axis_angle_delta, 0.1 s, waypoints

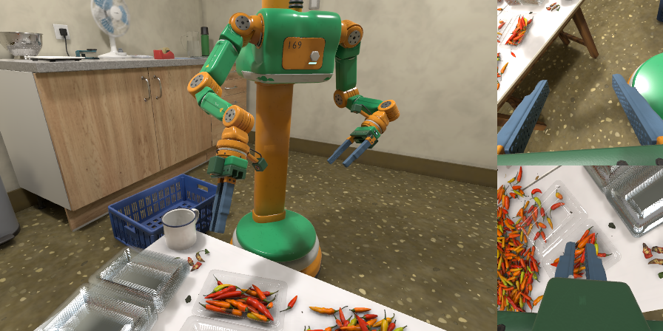R 482 -332 160, 52 -32 -80, -85 -32 -42, 12. L 262 84 172, 14 -77 -62, -96 5 -28, 80. Camera 929 -399 479, -89 26 -39, 27 96 1

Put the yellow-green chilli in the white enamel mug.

right position: 0.0 0.0 -3.2; rotation: 0.82 0.56 -0.11 0.5
left position: 0.0 0.0 -3.3
